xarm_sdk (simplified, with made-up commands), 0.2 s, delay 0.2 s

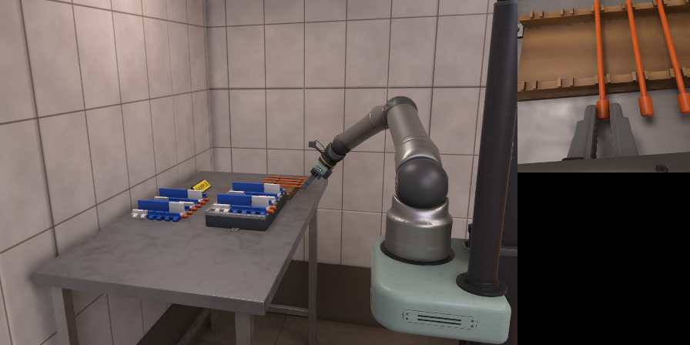R 402 -643 32, 64 -4 -77, -6 -100 0, 12. Base. Camera 149 1017 507, 25 -94 -24, -97 -25 -2
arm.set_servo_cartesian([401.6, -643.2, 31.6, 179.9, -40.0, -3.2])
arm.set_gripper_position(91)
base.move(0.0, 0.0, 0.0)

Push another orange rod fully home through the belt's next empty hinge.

arm.set_servo_cartesian([386.8, -642.9, 37.3, 179.9, -40.0, -3.2])
arm.set_gripper_position(3)
base.move(0.0, 0.1, 0.0)
